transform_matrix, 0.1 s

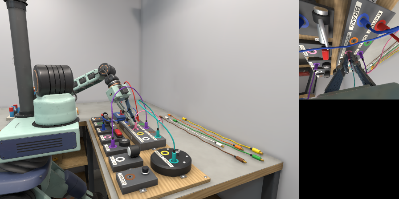R 335 61 67, 30 -49 -82, 87 49 3, 11. Base. Camera 86 -690 309, 40 90 -17, 92 -40 1
matrix: -0.390 0.869 0.305 0.335 0.718 0.494 -0.491 0.061 -0.577 0.027 -0.816 0.067; gripper: 0.011
base: 0.000 0.000 0.000

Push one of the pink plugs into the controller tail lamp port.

matrix: -0.393 0.869 0.301 0.335 0.721 0.494 -0.486 0.061 -0.571 0.027 -0.821 0.064; gripper: 0.000
